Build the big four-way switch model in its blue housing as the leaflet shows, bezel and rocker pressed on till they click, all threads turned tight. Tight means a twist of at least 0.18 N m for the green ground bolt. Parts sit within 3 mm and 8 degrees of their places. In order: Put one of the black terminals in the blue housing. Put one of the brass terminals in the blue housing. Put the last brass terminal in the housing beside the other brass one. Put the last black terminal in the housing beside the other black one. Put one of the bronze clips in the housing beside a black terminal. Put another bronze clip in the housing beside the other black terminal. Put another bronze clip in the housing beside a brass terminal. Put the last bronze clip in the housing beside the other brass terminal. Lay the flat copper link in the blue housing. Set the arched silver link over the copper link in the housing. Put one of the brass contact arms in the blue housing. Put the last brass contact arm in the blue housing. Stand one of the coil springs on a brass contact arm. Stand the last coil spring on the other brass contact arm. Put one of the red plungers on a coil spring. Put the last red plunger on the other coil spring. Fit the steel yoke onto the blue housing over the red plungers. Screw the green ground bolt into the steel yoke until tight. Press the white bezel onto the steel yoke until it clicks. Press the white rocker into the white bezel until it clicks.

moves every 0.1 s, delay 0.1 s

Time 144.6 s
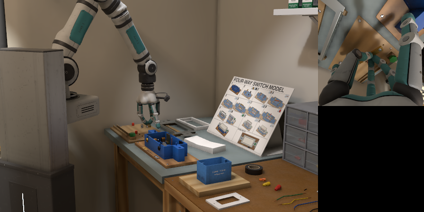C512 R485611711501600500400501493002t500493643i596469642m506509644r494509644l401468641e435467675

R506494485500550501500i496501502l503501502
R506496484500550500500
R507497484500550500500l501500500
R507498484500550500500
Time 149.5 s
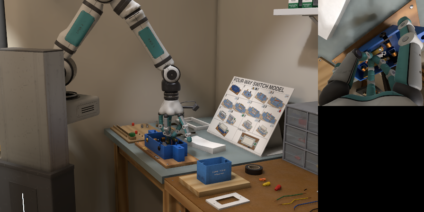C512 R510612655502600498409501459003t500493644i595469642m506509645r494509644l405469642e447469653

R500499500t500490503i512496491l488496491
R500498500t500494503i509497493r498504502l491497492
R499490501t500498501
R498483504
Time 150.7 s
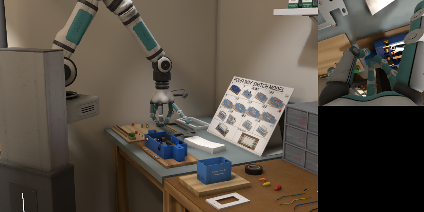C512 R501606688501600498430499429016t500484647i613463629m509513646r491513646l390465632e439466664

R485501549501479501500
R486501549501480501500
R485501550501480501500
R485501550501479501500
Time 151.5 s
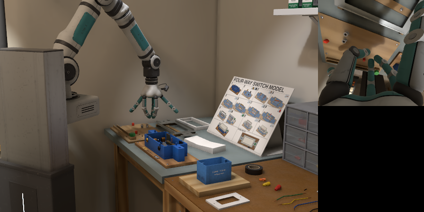C512 R488608732500600499485499401016t500484647i613463629m509513646r491513646l390465632e437471683

R487506545501483501500
R488511538501487501500
R493516522501493500500
R498518507
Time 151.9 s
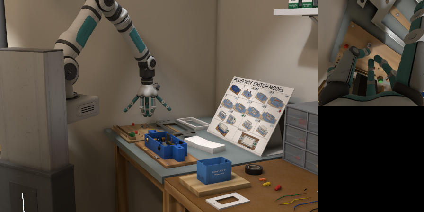C512 R482612750500600499509499400016t500484647i613463629m509513646r491513646l390465632e437476693

R500512499
hold
hold
hold
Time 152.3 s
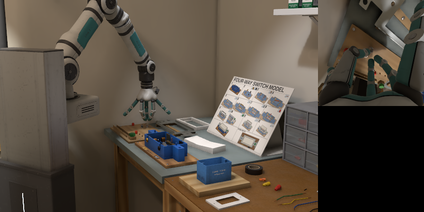C512 R482616751500600500509500400016t500484647i613463629m509513646r491513646l390465632e438479696

hold
hold
R500499498
hold
R501499498
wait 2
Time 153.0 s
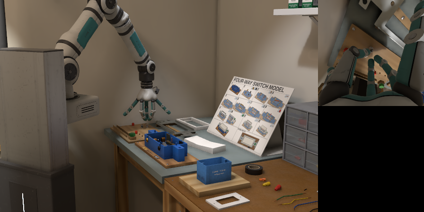C512 R482616751500600500509500400016t500484647i613463629m509513646r491513646l390465632e438479696

hold
R499505499t500497500m502503500r498503500
R499512498500499500500t500495500m503504500r497504500
R499515498
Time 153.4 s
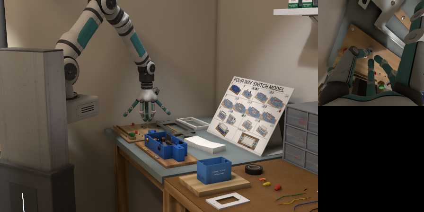C512 R482618750500600500509500400020t500481647i613463629m511514646r490515646l390465632e439480697

R500513499
R500511499
R500509499m500501500
R500505499
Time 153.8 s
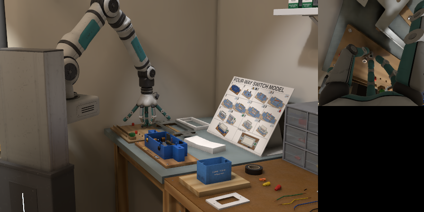C512 R482623750500600500510500400025t500479647i613463629m512516646r488517646l390465632e441482699

R500501499
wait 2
Rt500504500m498497500r502497500l497499497
Rt500505500m497496500r503496500
Rt500505500
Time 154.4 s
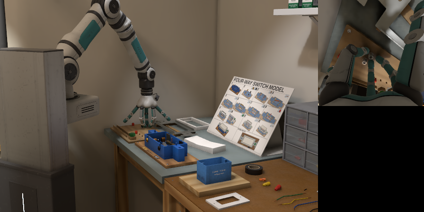C512 R482624750500600500510500400025t500479647i613463629m512517646r488517647l390465632e441483700

Rt500505500m497496500r503496500
Rt500505500m497496500r503496500
Rt500505500m497496500r503496500
Rt500505500m497496500r503495500
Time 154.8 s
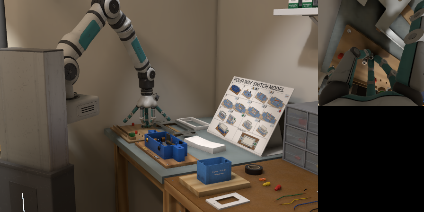C512 R482624750500600500510500400013t500486647i613463629m509512647r492512647l390465632e441483700

Rt500502499m499498499r501498499
Rt500505497i498500501m497496497r503496497l498499498
Rt500508494i495501504m496494495r504494495l501500501
Rt500509494i494502505m495494495r505493495l505501504
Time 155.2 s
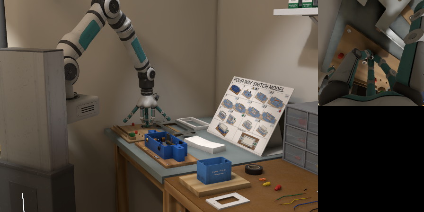C512 R482624750500600500510500400009t500487647i612464630m508511647r492510647l390465632e441483699

Ri494502505l506502505
R500494499i494502505l506502505
R500485499i494502505l505502504
R501473495i494502504
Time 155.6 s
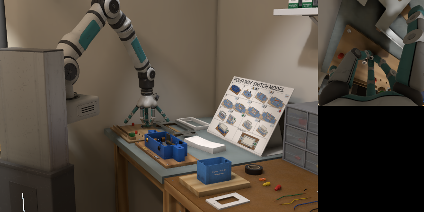C512 R482624750500600500510500400008t500488646i605466635m507510646r493510647l396466637e441483699

R503462488t500508496i494502504l503501502
R507464476500499500500i494502504
R511478461500497500500i493502504
R514491452500496501500i493502504m496495497l502501501
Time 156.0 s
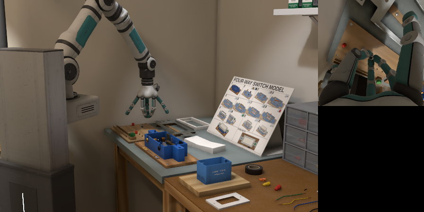C512 R484610745500600500510500401008t500488646i599468640m507510646r493510647l400468640e437475691

R516496449500497501500
R516498449499497500500i496502502l503501502
R515498448499496499500i497501502l504501502
R514498448499496500500
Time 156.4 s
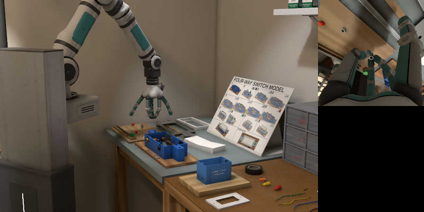C512 R490608724499600500515501401008t500488646i592470644m507510646r493510647l402468641e437470680

R514497449500497500500
R515498449500497500500l503501501
R515498448499496500500i501500499l503501501
R514498448499496500500
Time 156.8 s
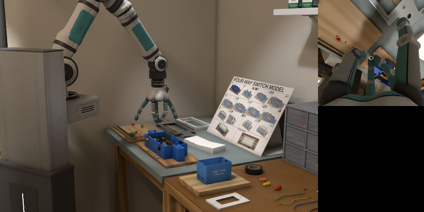C512 R497607702499600501521501402008t500488646i590471645m507510646r493510647l407470643e438467670

R514498449499497499500i501500499l503501501
R515498449499497499500i499501500
R515498449499496500500
R514498449500497500500
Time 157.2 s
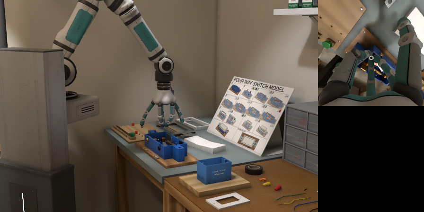C512 R503606680500600500526500403008t500488646i590471645m507510646r493510647l410471645e440466661

R514498450500498500500
R511502460499498500500
R506509476
R502510490
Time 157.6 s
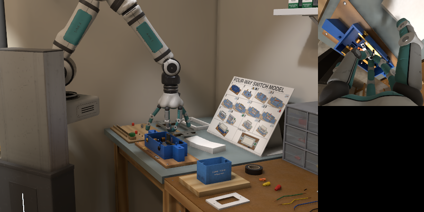C512 R509606660499600501530501405008t500488646i589471645m507510646r493510647l411471645e443467654

R501505497
hold
hold
R499500500500500499500
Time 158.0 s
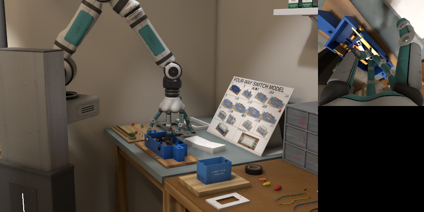C512 R510609657499600500530500405008t500488646i589472645m507510646r493510647l411471645e445468653

hold
R499499500
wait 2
R498499501
hold
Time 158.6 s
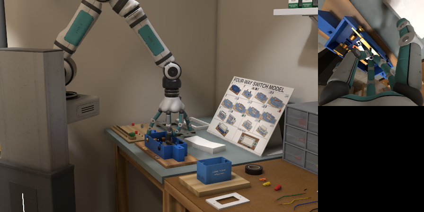C512 R510609657500600500530500405008t500488646i589471645m507510646r493510647l411471645e445468653

hold
hold
R499501500
R499503501499500500500
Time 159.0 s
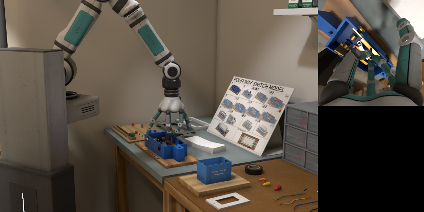C512 R510609657500600500530500405008t500488646i589471645m507510646r493510647l411471645e445468653

R499504501
R499504500
R499504499
R499505499
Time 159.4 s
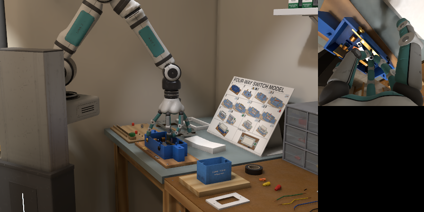C512 R510611657500600499530499405008t500488646i589471645m507510646r493510647l411471645e446469653

R499505500
R499505500
hold
hold
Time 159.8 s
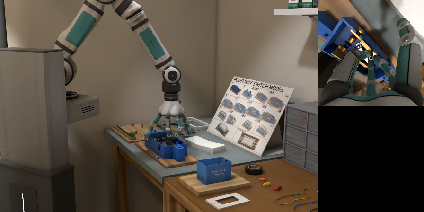C512 R510614657500600499530499405008t500488646i589471645m507510646r493510647l411471645e448470654

hold
R500500500t500504498m498497498r502497498
Rt500499500m500499500r500499500
Rm500501500r500501500
Rm500501500r500501500
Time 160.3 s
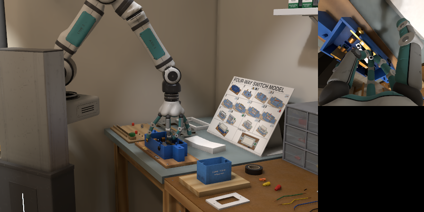C512 R510614657500600499530499405010t500487647i589471645m508511647r492511647l410471645e448470654

R499500500t500500499m501501500r499501500
R499498500t500499500i502499499m501501500r499501500l499500500
R499491500t500496500m502503500r498503500l499499499
R498483503
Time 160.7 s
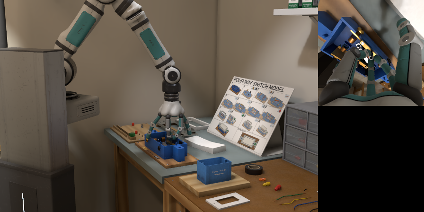C512 R510613658500600499530499405013t500486646i590471645m509512647r492512647l410471644e448470654

R492483518500496499500i510497495m501502500l490497495
R486487534500490500500i515495491l488496493
R483493544500480500500i515495490l484495490
R482498548500470500500i512496491l486496490
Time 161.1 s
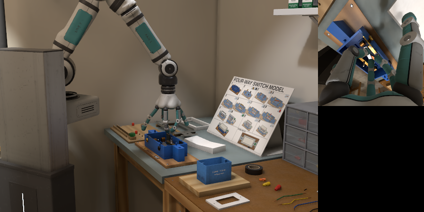C512 R506607668500600499540499408018t500483647i601468639m510514647r490514647l401468639e442467656

R482501548500466501500i509497493l489497492
R482501548501465501500i506498495l494498495
R482500548501465501500
R482500548501465501500
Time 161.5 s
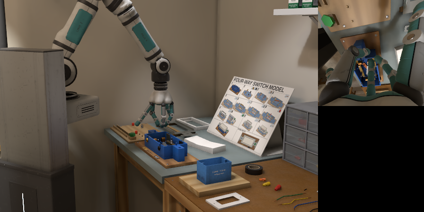C512 R498608689500600499580499440018t500483647i612464630m510514647r490514647l388464630e438466664

R482500548501465501500i502499498l498499498
R482500548501465500500
R482500547501465500500
R482500547501465501500l499500499
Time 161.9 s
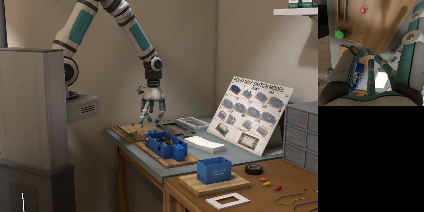C512 R490608710501600499599499489018t500483647i612464630m510514647r490514647l387463629e436467673

R482500547501465501500
R482500547501465500500
R482500547501465500500
R482501547501466501500
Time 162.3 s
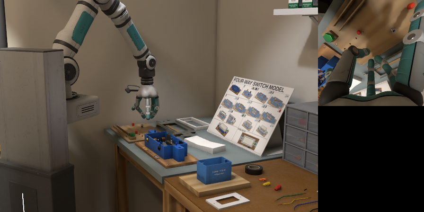C512 R483608731501600499591500541018t500483647i613463629m510514647r490514647l387463629e434469682

R484506543501471501500
R486511536501478500500
R492516521501488500500
R497517506
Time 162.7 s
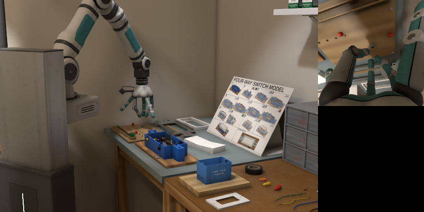C512 R476612749500600500568500573018t500483647i613463629m510514647r490514647l387463629e434474692

R500511499
hold
R500500498500500500500
hold
R500500499t500499500m501501500r499501500
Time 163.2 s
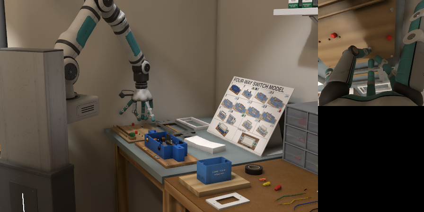C512 R476616749500600500568500574019t500483647i613463629m510514647r490514647l387463629e435477695

R500505498t500496500m502503500r498503500
R500511497
R501514498m502502500
R501513499r499501500
